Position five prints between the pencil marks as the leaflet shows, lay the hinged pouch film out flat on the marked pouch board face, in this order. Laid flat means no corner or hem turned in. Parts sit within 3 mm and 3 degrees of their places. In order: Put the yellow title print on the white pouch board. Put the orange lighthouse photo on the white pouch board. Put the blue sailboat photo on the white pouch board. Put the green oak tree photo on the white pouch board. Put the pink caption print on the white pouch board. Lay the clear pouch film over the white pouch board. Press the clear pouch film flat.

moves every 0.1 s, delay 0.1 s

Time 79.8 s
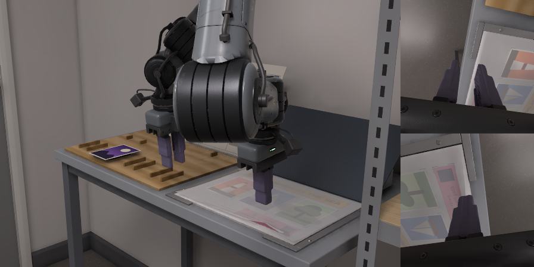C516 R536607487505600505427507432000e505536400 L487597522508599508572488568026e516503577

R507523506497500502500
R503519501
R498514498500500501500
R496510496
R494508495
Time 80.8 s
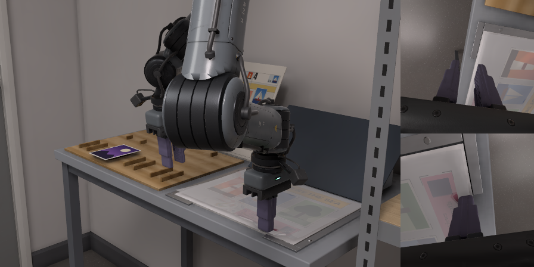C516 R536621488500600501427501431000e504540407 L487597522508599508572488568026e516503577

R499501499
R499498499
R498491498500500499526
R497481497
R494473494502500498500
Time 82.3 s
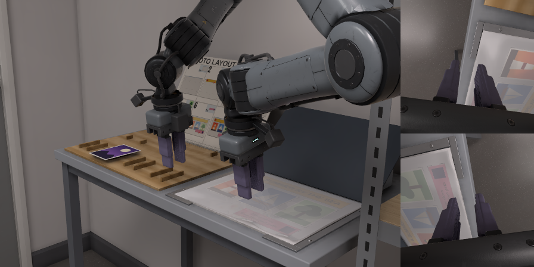C516 R527598479514598513428519433026e552520391 L487597522509599508572488568026e516503576

hold
hold
hold
hold
hold
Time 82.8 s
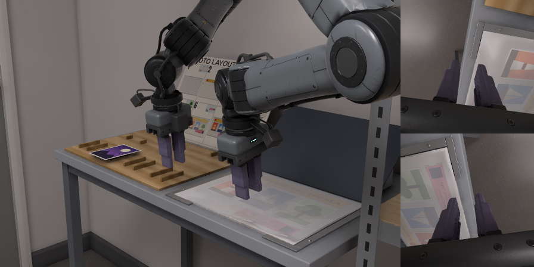C516 R526597478513598513428518433026e552520391 L487597522508599508572489568026e516503576

hold
hold
hold
hold
hold
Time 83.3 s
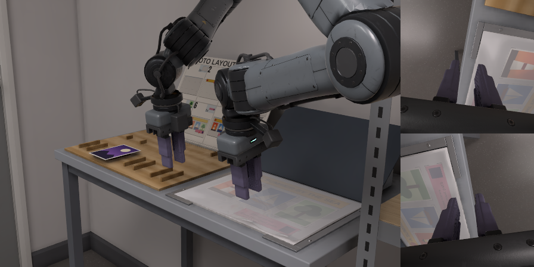C516 R526598478513598513428518433026e552520391 L487597522508599508572488568026e516503576

hold
hold
hold
hold
hold
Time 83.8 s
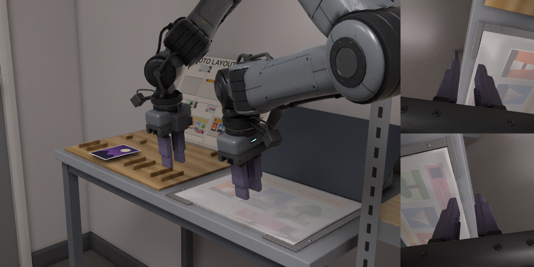C516 R526598478513598513428518433026e552520391 L487597522508599508572488568026e516503576

done
